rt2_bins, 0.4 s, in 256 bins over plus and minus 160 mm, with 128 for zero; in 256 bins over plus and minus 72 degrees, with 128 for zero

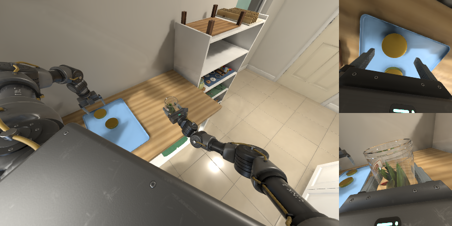R 557 240 138, 53 85 -5, 85 -53 0, 82. L 353 737 85, 1 0 -100, 93 -36 1, 109. Base. Head 26 53. Camera 117 34 723, 54 26 -80, 43 -90 0

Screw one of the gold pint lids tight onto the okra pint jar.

0 128 128 128 128 128 128 93 126 130 108 128 128 128 3 128 128 128 128 128
